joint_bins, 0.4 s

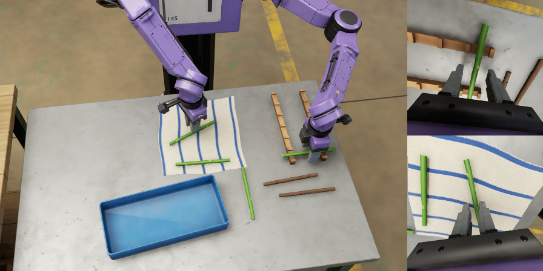R joints 139 -5 33 102 -13 -50 -55, 452 -24 50, 0 1 -100, -90 -44 0, 18. L joints 75 53 104 82 -64 -110 -23, 570 329 30, 0 0 -100, 100 5 0, 46. Torso joints 670. Base. Camera 1252 -78 1209, -55 6 -84, 10 99 1

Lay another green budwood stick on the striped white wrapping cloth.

120 124 125 127 123 137 127 126 128 128 128 128 128 128 129 0 128 128 128 128
